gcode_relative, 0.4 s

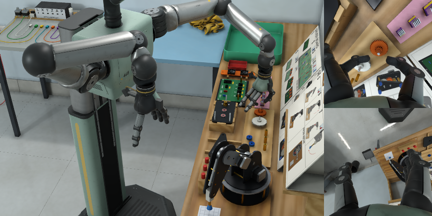R 400 -295 396, 1 -1 -100, 0 100 -1, 126, tips 0 -75 145, 23 74 147, 0 74 147, -23 74 147. L 489 482 57, -1 -5 -100, 49 87 -5, 34, tips 0 27 129, 23 -103 129, 0 -25 131, -23 -102 129. Camera 1134 -1301 1353, -46 68 -57, 84 54 -4

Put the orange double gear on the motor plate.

T1 G91 G1 X0.5 Y0.0 Z-0.2
T2 G91 G1 X1.0 Y-2.1 Z-31.2 A-0.5 B0.0 C0.0 S34.3
